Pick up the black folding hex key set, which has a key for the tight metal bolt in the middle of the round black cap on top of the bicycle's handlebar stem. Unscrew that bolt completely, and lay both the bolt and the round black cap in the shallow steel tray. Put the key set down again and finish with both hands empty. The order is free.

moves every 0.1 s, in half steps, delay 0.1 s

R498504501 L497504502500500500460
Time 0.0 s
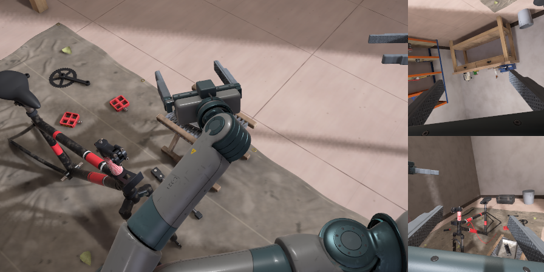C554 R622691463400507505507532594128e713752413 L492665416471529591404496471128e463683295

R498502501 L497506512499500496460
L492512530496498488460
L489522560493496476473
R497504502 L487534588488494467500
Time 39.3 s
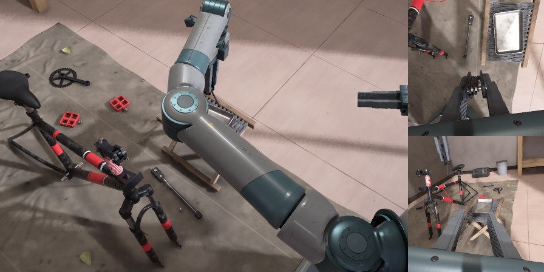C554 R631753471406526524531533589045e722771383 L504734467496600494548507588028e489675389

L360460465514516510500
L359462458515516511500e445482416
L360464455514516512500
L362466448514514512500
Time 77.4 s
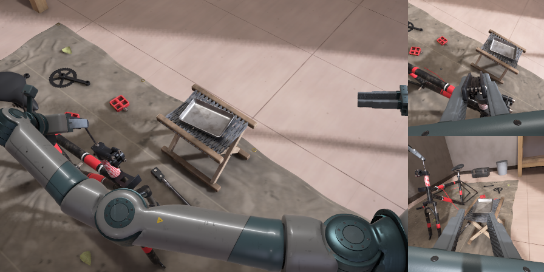C554 R631753470406526523531533589045e722771383 L413727424528575561595471492028e462686333

hold
hold
hold
L496504501
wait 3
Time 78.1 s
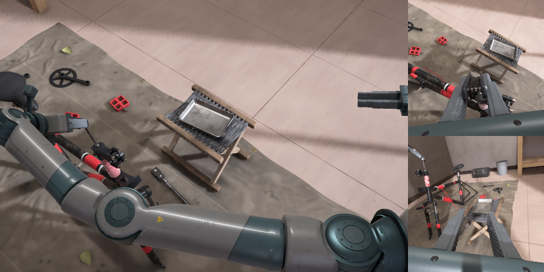C554 R631753470406526524531533589045e722771383 L413727424528575561595471492028e462686334

L498508501502502499500
L500514500506504498500
L502518499
L502518499
L502516499
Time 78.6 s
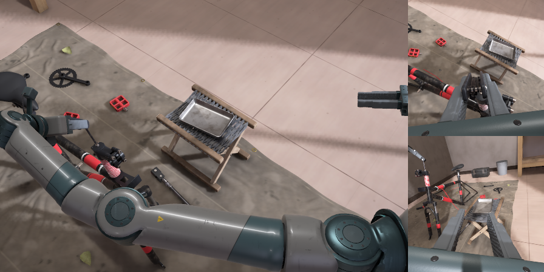C554 R631753470406526524531533589045e722771383 L413729424529573562595471490028e462687334

L500514500
L500514500
L500512500
hold
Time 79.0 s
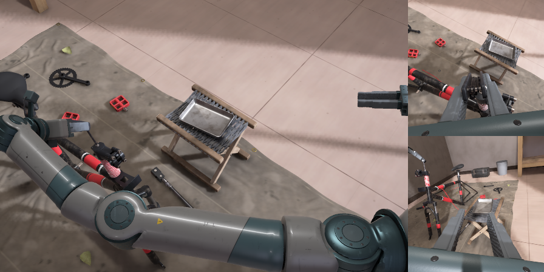C554 R631753470406526524531533589045e722771383 L414730423530573562595470490028e462688333

hold
L497506500
hold
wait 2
L497506500495490503500
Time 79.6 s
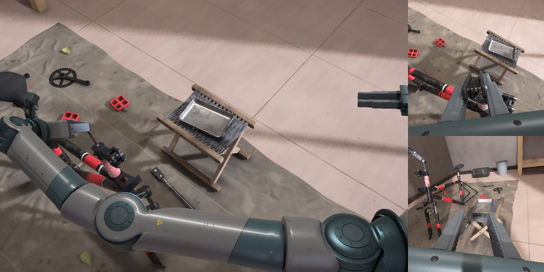C554 R631753470406526524531533589045e722771383 L414731423529572562595470490028e462688332

L498506501492476506500
L499504498484458509500
L500504497481444511500
L500504497479434512500
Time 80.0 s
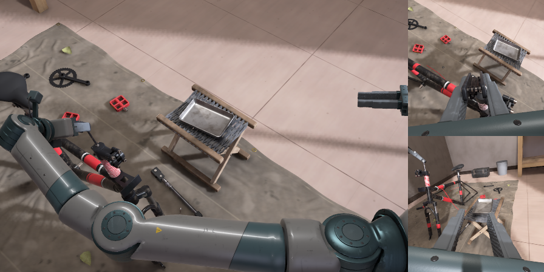C554 R631753470406526524531533589045e722771383 L414731423522575562596472501028e461687324

L503504498479430515500
L502506499478428514500
L502506499478428514500
L500506500478428511500
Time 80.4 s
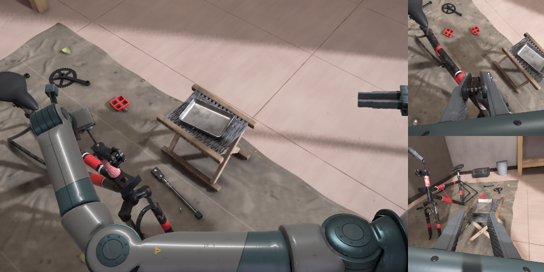C554 R631753470406526524531533589045e722771383 L415730423493583555590482539028e461684313

L500504500479428512500
L501504502478428511500
L501504502477426512500
L501506502477426512500
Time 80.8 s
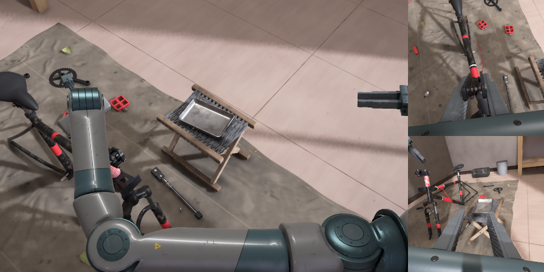C554 R631753470406526523531533589045e722771383 L416730423468587537569494572028e461685318

L501506502478426514500e509510609
L501506502479426512500
L501506502479426512500
L501506502478426511500
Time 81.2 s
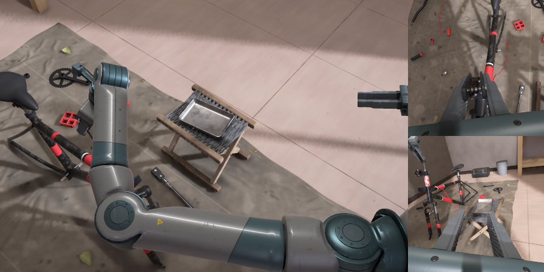C554 R631753470406526524531533589045e722771383 L416730423452587511535508593028e462687334

L502506503477426512500
L502506503479426512500e547498641
L503506505479426512500
L503506505483436510500
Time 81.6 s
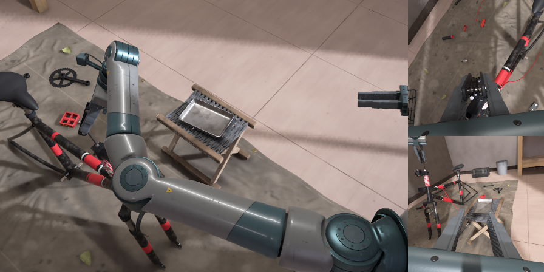C554 R631753470406526524531533589045e722771383 L416730424449584480495520598028e468689356

L502506503486450508500
L502504503492470506500
L500500503
L495494503
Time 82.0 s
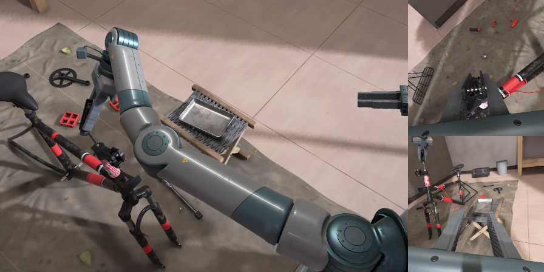C554 R631753470406526524531533589045e722771383 L417730424454578458464527589028e477687374

L493486505502500499500
L493486505505514497500
L494490502508532494500
L494496499513552491500
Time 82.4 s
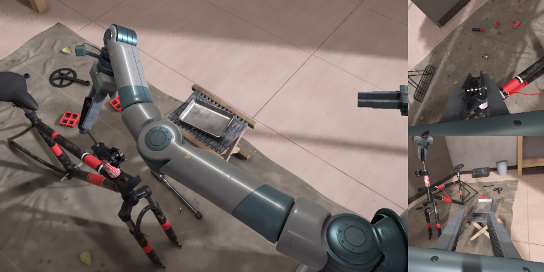C554 R631753470406526524531533589045e722771383 L417728425454578458464527589028e478686375

L495500496518566487500
L495500496522574486500
L495500496522576486500
L496498498522576486500
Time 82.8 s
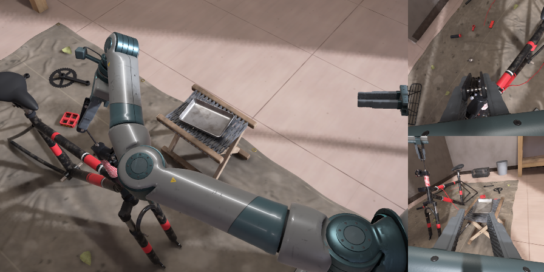C554 R631753470406526523531533589045e722771383 L416727424448583481495520598028e468687357

L496498501521576485500
L494500499521578485500
L493500500524578485500
L493502500524578485500
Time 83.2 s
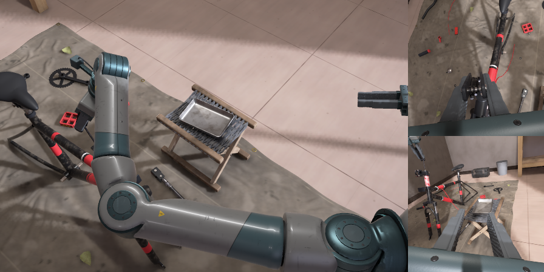C554 R631753470406526523531533589045e722771383 L415726424453588512537508593028e462687335

L493502500524576485500
L494504502524576485500
L491504501524576485500
L492502503527576486500
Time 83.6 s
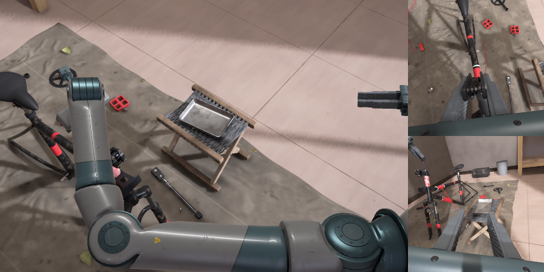C554 R631753470406526523531533589045e722771383 L414727423471588538572493569028e461684319

L490502503527576486500
L491502504527576486500
L491502504525574487500
L492504506522566489500
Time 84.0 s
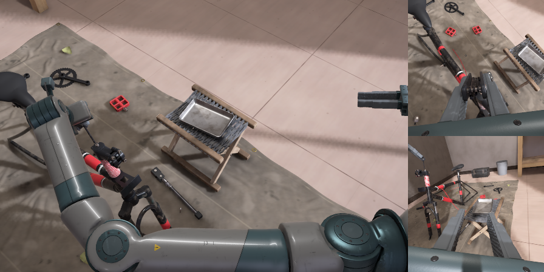C554 R631753470406526524531533589045e722771383 L414727423500582557593479531028e461684317

L493504505519554492500
L498506504513538493500
L501508502508524497500
hold
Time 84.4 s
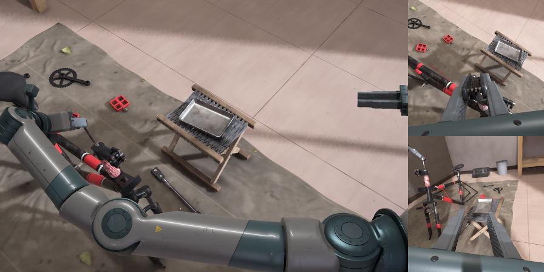C554 R631753470406526524531533589045e722771383 L413727424524575562596471497028e462687330

hold
hold
L497504502
hold
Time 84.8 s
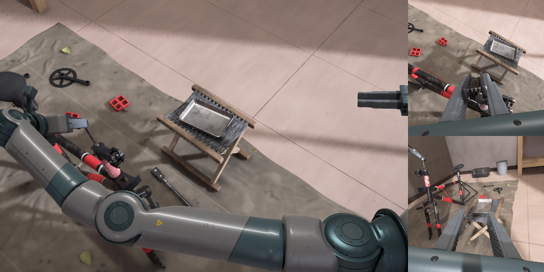C554 R631753470406526524531533589045e722771383 L413727424527574561595471492028e462688333

hold
hold
L498510501503502498500
L500514500506504498500
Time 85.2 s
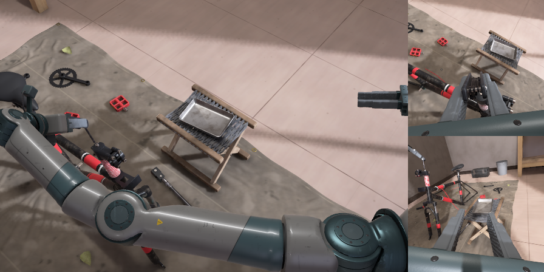C554 R631753470406526524531533589045e722771383 L413727424527574561595471492028e462687334

L502518499506504498500
L500518497504502499500
L500516497
L502514499
